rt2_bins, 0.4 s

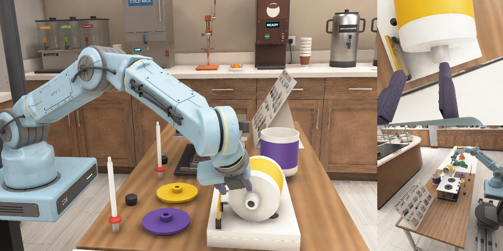R 702 -234 147, 29 55 -78, 96 -14 26, 46. Base. Camera 693 -954 477, -14 95 -26, 99 14 -3

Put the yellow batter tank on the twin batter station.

0 103 141 146 75 148 124 92 128 128 128
